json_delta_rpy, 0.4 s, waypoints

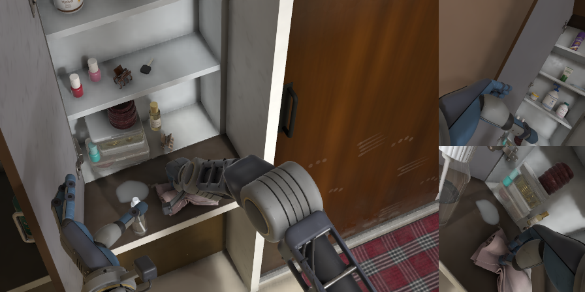R 841 76 20, 3 1 -100, 97 24 3, 4, tips 12 25 105, 18 42 105, 1 42 105, -11 38 103. L 511 232 583, 84 -52 -13, -54 -83 -14, 81, tips 13 10 103, 18 -89 104, 3 -89 105, -11 -90 102. Camera -8 227 1404, 55 -16 -82, -27 -96 1

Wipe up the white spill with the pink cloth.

{"right": {"position": {"x": 4.2, "y": 16.8, "z": 30.4}, "rotation": {"roll": 2.6, "pitch": -4.8, "yaw": 9.6}, "grip": 0.00, "thumb": {"thumb_x": 5.0, "thumb_y": 37.7, "thumb_z": -19.0}, "index": {"index_x": -3.4, "index_y": -21.4, "index_z": -12.2}, "middle": {"middle_x": 2.8, "middle_y": -10.0, "middle_z": -5.5}, "ring": {"ring_x": 0.2, "ring_y": -0.8, "ring_z": -0.3}}, "left": {"position": {"x": 0.0, "y": 0.0, "z": 0.1}, "rotation": {"roll": 0.0, "pitch": -0.1, "yaw": 0.0}}}
